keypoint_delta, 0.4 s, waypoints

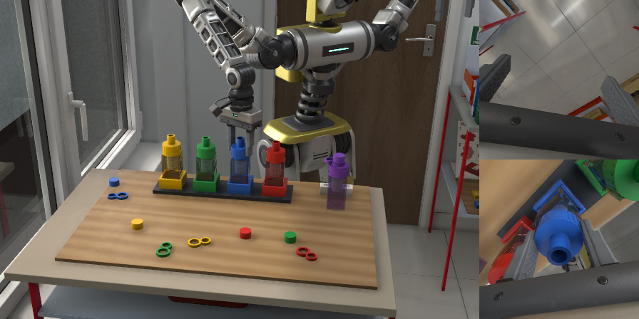R 3 700 1591, 0 100 0, -78 0 63, 50. L 640 392 1885, 0 100 0, 88 0 48, 110. Base. Camera 847, 0 42 91, 100 0 0

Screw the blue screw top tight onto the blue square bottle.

R499501501444500478559501519 L500500500 B500500500
